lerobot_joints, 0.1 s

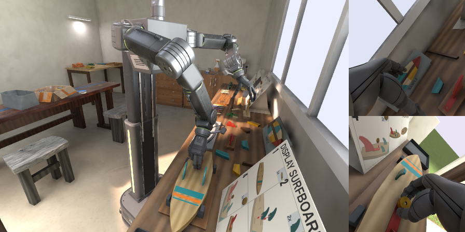R joints 82 8 -141 88 -110 74 -10, 443 -147 67, 0 0 -100, 27 -96 0, 19, tips 13 22 104, 20 53 105, 6 55 105, -8 34 48, -18 34 44. L joints 94 73 -117 134 36 -60 80, 433 255 260, -1 0 -100, -100 -2 1, 81, tips 13 10 103, 18 -89 104, 3 -90 105, -11 -90 102, -24 -88 86. Torso joints 900. Base. Camera 737 -643 517, -61 69 -39, 75 66 2
{"right_j1.pos": 82.4, "right_j2.pos": 7.6, "right_j3.pos": -141.4, "right_j4.pos": 88.1, "right_j5.pos": -110.1, "right_j6.pos": 74.1, "right_j7.pos": -10.4, "right_grip.pos": 24, "right_thumb_x.pos": 12.9, "right_thumb_y.pos": 22.2, "right_thumb_z.pos": 104.4, "right_index_x.pos": 20.4, "right_index_y.pos": 53.2, "right_index_z.pos": 104.7, "right_middle_x.pos": 5.9, "right_middle_y.pos": 54.8, "right_middle_z.pos": 105.3, "right_ring_x.pos": -8.0, "right_ring_y.pos": 33.9, "right_ring_z.pos": 48.1, "right_little_x.pos": -17.9, "right_little_y.pos": 33.5, "right_little_z.pos": 43.8, "left_j1.pos": 93.7, "left_j2.pos": 73.3, "left_j3.pos": -117.2, "left_j4.pos": 134.0, "left_j5.pos": 35.7, "left_j6.pos": -60.5, "left_j7.pos": 79.8, "left_grip.pos": 100, "left_thumb_x.pos": 12.7, "left_thumb_y.pos": 10.4, "left_thumb_z.pos": 103.3, "left_index_x.pos": 17.7, "left_index_y.pos": -89.0, "left_index_z.pos": 104.3, "left_middle_x.pos": 3.3, "left_middle_y.pos": -89.5, "left_middle_z.pos": 105.2, "left_ring_x.pos": -10.5, "left_ring_y.pos": -90.1, "left_ring_z.pos": 102.1, "left_little_x.pos": -23.6, "left_little_y.pos": -87.9, "left_little_z.pos": 85.7, "t1.pos": 900.3, "forward.pos": 0.0, "left.pos": 0.0, "turn_left.pos": 0.0}

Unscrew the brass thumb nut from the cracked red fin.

{"right_j1.pos": 84.5, "right_j2.pos": 11.6, "right_j3.pos": -146.0, "right_j4.pos": 100.0, "right_j5.pos": -135.9, "right_j6.pos": 69.2, "right_j7.pos": -21.1, "right_grip.pos": 5, "right_thumb_x.pos": 13.1, "right_thumb_y.pos": 41.2, "right_thumb_z.pos": 98.4, "right_index_x.pos": 19.1, "right_index_y.pos": 46.5, "right_index_z.pos": 102.7, "right_middle_x.pos": 5.3, "right_middle_y.pos": 44.8, "right_middle_z.pos": 101.4, "right_ring_x.pos": -8.1, "right_ring_y.pos": 33.6, "right_ring_z.pos": 48.7, "right_little_x.pos": -17.6, "right_little_y.pos": 33.6, "right_little_z.pos": 43.8, "left_j1.pos": 93.8, "left_j2.pos": 73.3, "left_j3.pos": -117.1, "left_j4.pos": 134.1, "left_j5.pos": 35.8, "left_j6.pos": -60.5, "left_j7.pos": 79.6, "left_grip.pos": 100, "left_thumb_x.pos": 12.7, "left_thumb_y.pos": 10.4, "left_thumb_z.pos": 103.3, "left_index_x.pos": 17.7, "left_index_y.pos": -89.0, "left_index_z.pos": 104.3, "left_middle_x.pos": 3.3, "left_middle_y.pos": -89.5, "left_middle_z.pos": 105.2, "left_ring_x.pos": -10.5, "left_ring_y.pos": -90.1, "left_ring_z.pos": 102.1, "left_little_x.pos": -23.6, "left_little_y.pos": -87.9, "left_little_z.pos": 85.7, "t1.pos": 899.6, "forward.pos": -0.1, "left.pos": -0.1, "turn_left.pos": 0.0}
